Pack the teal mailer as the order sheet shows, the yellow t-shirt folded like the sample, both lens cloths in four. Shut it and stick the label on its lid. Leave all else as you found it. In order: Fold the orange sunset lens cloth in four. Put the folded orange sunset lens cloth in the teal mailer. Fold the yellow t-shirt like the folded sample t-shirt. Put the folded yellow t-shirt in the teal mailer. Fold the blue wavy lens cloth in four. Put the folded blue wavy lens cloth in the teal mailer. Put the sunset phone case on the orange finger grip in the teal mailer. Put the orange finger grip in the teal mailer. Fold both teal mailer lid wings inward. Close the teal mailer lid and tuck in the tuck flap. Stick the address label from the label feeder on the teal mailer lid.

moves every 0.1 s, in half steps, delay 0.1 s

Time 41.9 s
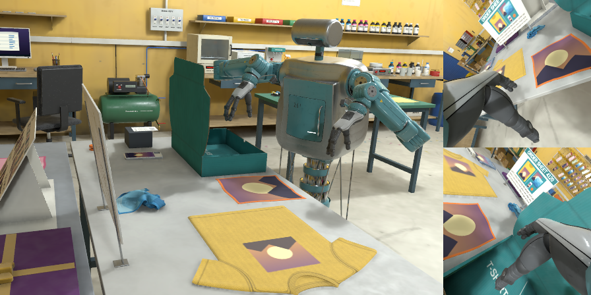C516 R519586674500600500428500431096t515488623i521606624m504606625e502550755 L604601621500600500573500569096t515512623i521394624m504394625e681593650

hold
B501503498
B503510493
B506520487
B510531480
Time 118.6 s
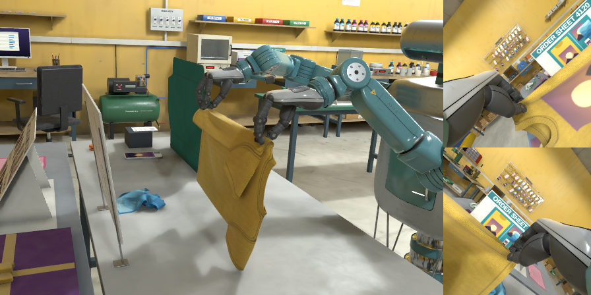C516 R488556553458589485416455469001t515534625i521550625m505550626e564535631 L520556468458589484584545531000t515464625i521449626m505448626e617567470

R532530512502500496500 L532532512502500496500
R534536513502500496500 L536536514502500496500
R537538513502500496500 L537538513502500496500
R540540516502500496500 L539540514502500496500
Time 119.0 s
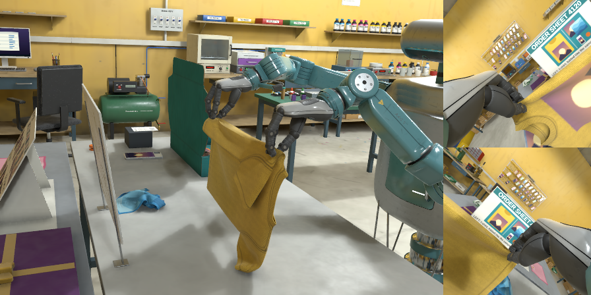C516 R495563556460591486415458469001t515534625i521550625m505550626e565536637 L527563470460591485585542531000t515464625i521449626m505448626e621573467

R541542518502500496500 L540542516502500496500
R543544516502500496500 L543544516502500496500
R543546516502500496500e504512526 L543546516500500494500
R543544516502500496500e505506525 L543544516502500496500
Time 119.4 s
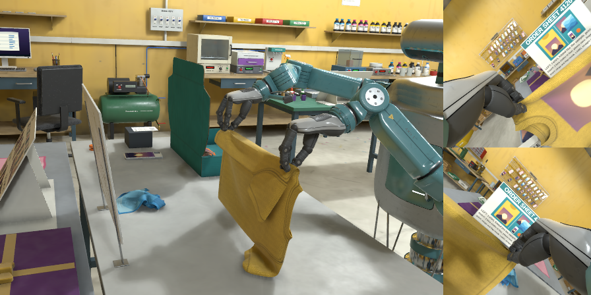C516 R504572559463592486414460469001t515534625i521550625m505550626e565539643 L535572474463592486586540532000t515464625i521449626m505448626e627581465

R540542516502500496500 L540542516502500496500
R539540514502500496500 L539540514502500496500
R537540516502500496500 L539540514502500496500
R537540516502500496500 L539540514502500496500
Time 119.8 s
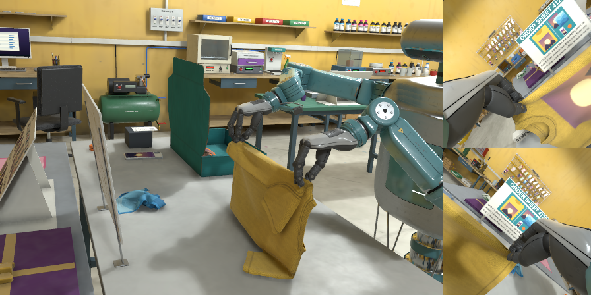C516 R512581562465593487413463468001t515534625i521550625m505550626e566542648 L544581477465593487587537532000t515464625i521449626m505448626e633588463

R539540514 L537538516
R539540514500500497500 L536538514502500496500
R537538513502500496500 L537540513
R536538514 L537540513502500496500
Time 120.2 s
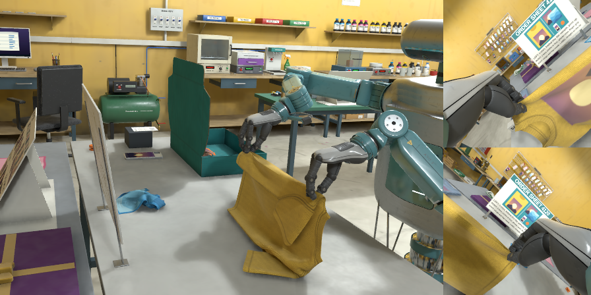C516 R521589565467594488412465468001t515534625i521550625m505550626e567546652 L552589480467594488588535532000t515464625i521449626m505448626e640594462

R536538514502500496500 L536538514e532518491
R536538514e503512510 L536536514500500497500
R536538514e503510510 L536538514500500497500
R536536514500500497500 L534536513
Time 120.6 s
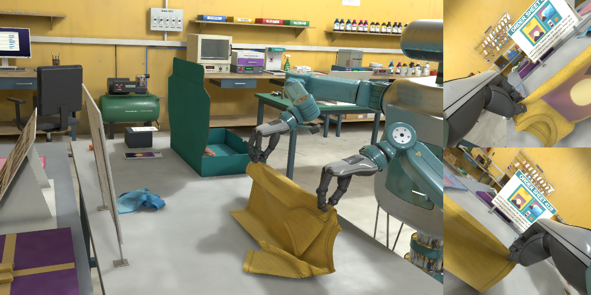C516 R528597568469594489411467468001t515534625i521550625m505550626e568549654 L560597483469594488588533532000t515464625i521449626m505448626e647598460

R534538513502500496500 L534536513502500496500
R532534512 L533536514
R532536512503500497500 L532536512502500496500
R532534512 L532534512
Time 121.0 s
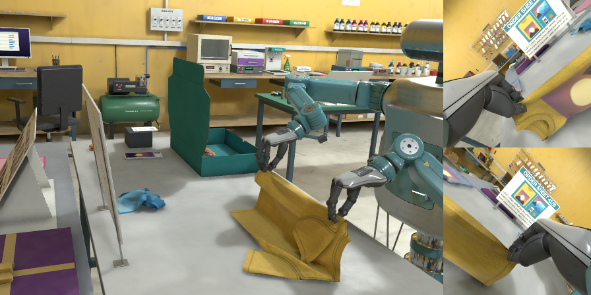C516 R536605571470595489411468468001t515534625i521550625m505550626e569552656 L567605485470595489589531533000t515464625i521449626m505448626e654602460

R532534512500500497500 L532532512500500497500
R532532512500500497500 L532532512500500497500
R532532512502500496500 L530532511502500496500
R530532511e501512502 L529532509
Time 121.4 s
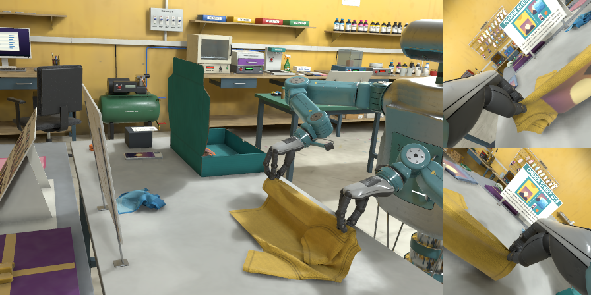C516 R542612573472595490410470468001t515534625i521550625m505550626e569556657 L574612488472596490590529533000t515464625i521449626m505448626e660605460

R529532512e501512502 L529532512
R529530512500500497500 L529532512500500497500
R528530511502500496500 L528530511
R526528509 L526528509500500497500
